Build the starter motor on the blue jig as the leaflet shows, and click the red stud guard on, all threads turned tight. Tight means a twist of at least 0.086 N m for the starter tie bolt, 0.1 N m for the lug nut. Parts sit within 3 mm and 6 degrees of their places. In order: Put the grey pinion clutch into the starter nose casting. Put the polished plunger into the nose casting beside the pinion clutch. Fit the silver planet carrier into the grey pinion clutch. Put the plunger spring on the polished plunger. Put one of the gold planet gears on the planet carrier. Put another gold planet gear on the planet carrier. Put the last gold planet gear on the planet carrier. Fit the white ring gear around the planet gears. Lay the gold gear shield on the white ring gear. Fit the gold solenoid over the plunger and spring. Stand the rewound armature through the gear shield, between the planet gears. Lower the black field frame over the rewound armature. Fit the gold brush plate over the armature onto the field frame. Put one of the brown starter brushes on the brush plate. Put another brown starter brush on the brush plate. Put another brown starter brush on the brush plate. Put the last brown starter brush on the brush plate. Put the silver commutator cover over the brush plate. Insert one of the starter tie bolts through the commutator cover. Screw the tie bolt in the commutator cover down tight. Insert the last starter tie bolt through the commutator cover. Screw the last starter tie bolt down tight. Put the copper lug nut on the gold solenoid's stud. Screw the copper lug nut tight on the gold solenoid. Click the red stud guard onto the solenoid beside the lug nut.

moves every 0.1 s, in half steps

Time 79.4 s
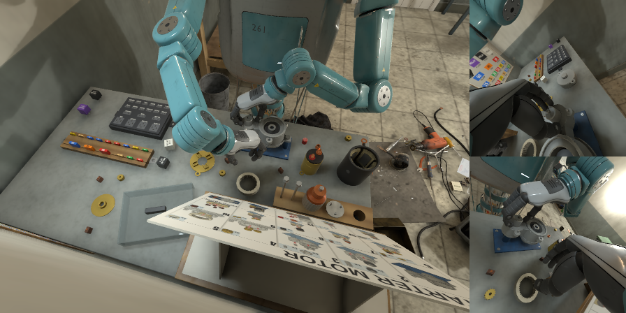C559 R502632331500600500592500540035t515522624i521572625m504572625e462581385 L506635368496600502600504509036t515479624i524428626m506428625e594623376

L507454492t500499500i500502499
L522432478502498499500t500494499i499504499m500502499
L547428456t500498500i500503500m500502500
L574442433502496499500t500497500i500501500
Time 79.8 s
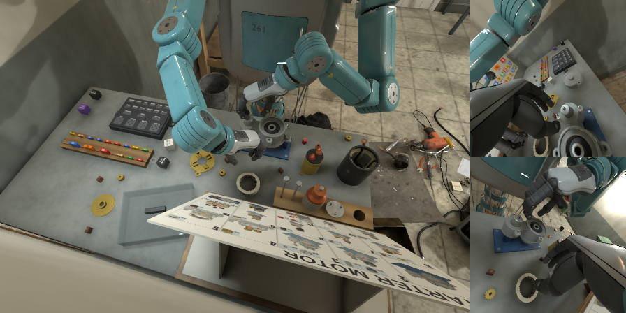C559 R501632331500600500592500540035t515522624i521572625m504572625e462581385 L513622362496600503599503510030t515475624i524431625m506429625e595617371

L597462422502496499500t501491498i500504499m500504499
L610478420503496501500t500500501i500501500m500501500
L615490426503496501500t500495499i500503499m500503499
L617500430502494499500t499505501i500498501m500499501e581486522
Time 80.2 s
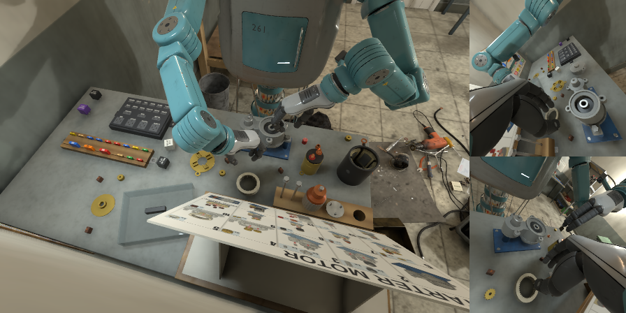C559 R502632331500600500592500540035t515522624i521572625m504572625e462581385 L535618346495600505599504513024t515471623i524433624m506432624e611611370

L619508433e573488526
L619516433502496499500
L617524430502496499500
L610530424502494499500
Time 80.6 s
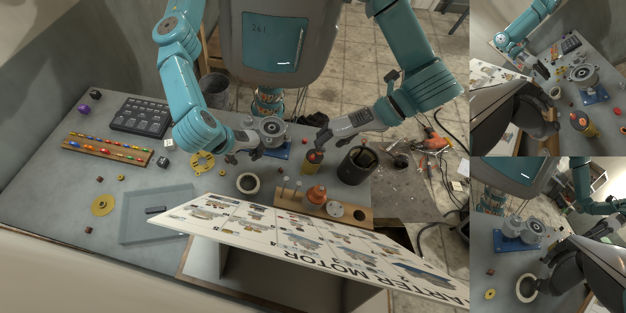C559 R502632331500600500592500540035t515522624i521572625m504572625e462581385 L560621331495600506599504516029t515475624i524431626m506431625e626608376

L588540413
L559552399501496497500
L521558395501496497500
L486556406501496497500
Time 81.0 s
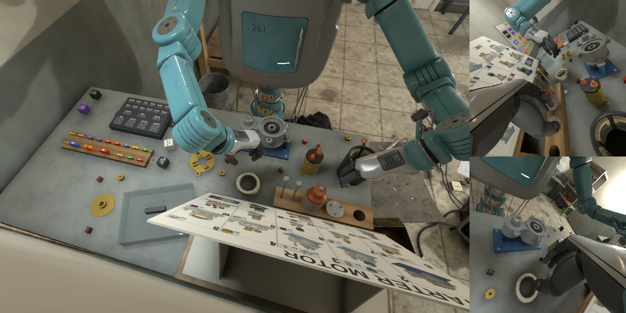C559 R502632331500600500592500540035t515522624i521572625m504572625e462581385 L570632311495600507598503519029t515476624i524431626m506431625e624606373

L468546429499496498500
L467536452
L478524473
hold
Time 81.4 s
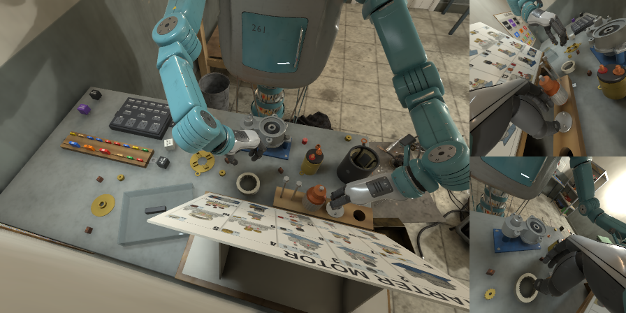C559 R501632331500600500592500540035t515522624i521572625m504572625e462581385 L565638302496600507598503521029t515476624i524431626m506431625e613604366

L496502497
hold
hold
L498508501500496500500
L498516501500494500500
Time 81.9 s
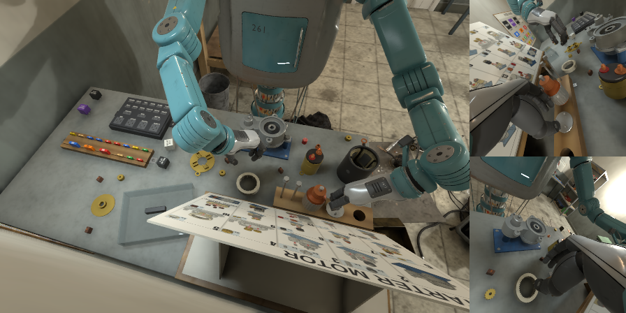C559 R501632331500600500592500540035t515522624i521572625m504572625e462581385 L564639302496600507598503521029t515476624i524431626m506431625e613605366

L498528501500492500500
L498534501500492500500
L498536501500494500500
L500534500
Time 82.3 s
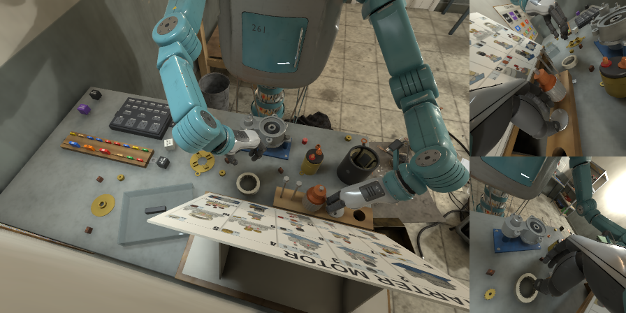C559 R502632331500600500592500540035t515522624i521572625m504572625e462581385 L564645302495600507596503527029t515476624i524431626m506431625e613608368

L500528500
L500520500
L500510500
hold
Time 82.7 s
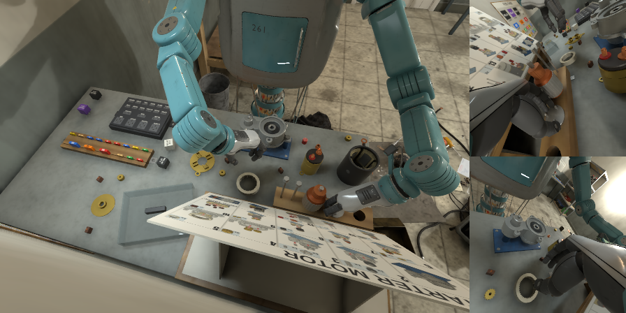C559 R502632331500600500592500540035t515522624i521572625m504572625e462581385 L564650302495600507596503527030t515476624i524431626m506431625e613609369

hold
hold
Lt500495500i500505500m500505500
hold
Li500506500m500505500
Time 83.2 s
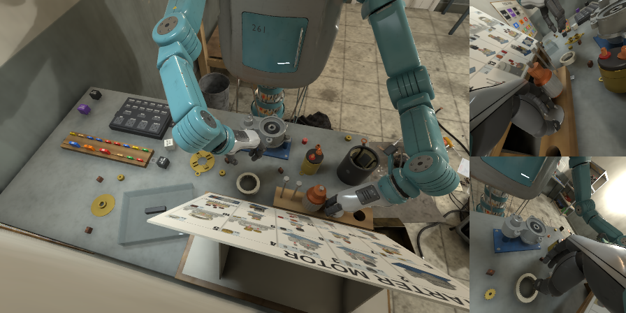C559 R502632331500600500592500540035t515522624i521572625m504572625e462581385 L564650302495600507596503527025t515474624i524435626m506434626e613609369

Lt500501500i500506500m500500499
Lt501496499i500502499m500502499
Lt501491498i500502498m500504498
Lt501491498i500500499m500503499
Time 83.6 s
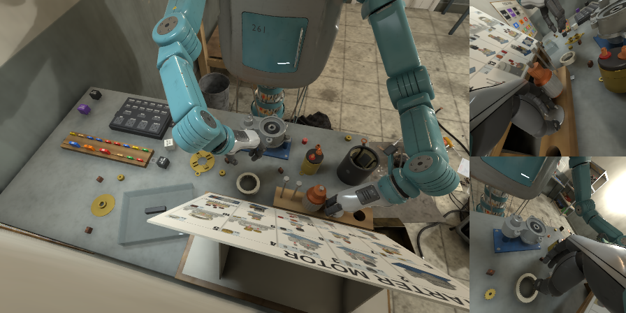C559 R502632331500600500592500540035t515522624i521572625m504572625e462581385 L564650302495600507596503527023t515474624i524436625m507435625e613609369

Li499502499m500503499
Lt501493499
Lt501494499
hold
hold
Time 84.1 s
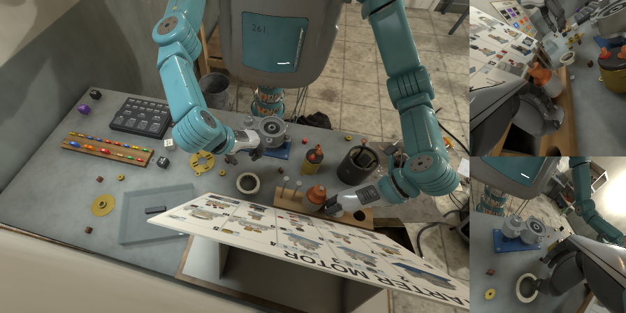C559 R502632331500600500592500540035t515522624i521572625m504572625e462581385 L564650302495600507596503527023t515473624i523436625m507435625e613609369

L500486500
L500470500
L500450500
L504438504
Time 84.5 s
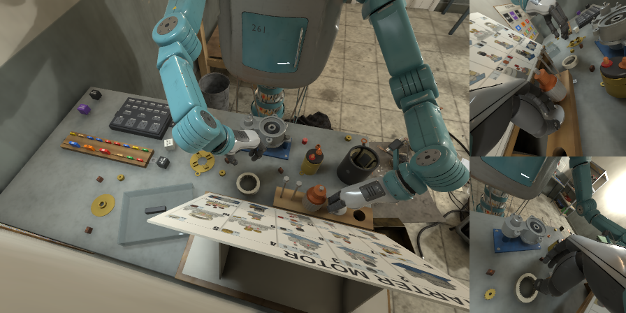C559 R501632331500600500592500540035t515522624i521572625m504572625e462581385 L564643302495600506596503527023t515473624i523436625m507435625e613608368

L528430528t500493498
L549430558t500492498i500503500m499504499
L546436587t500491498
L520440602503502501500i500504499
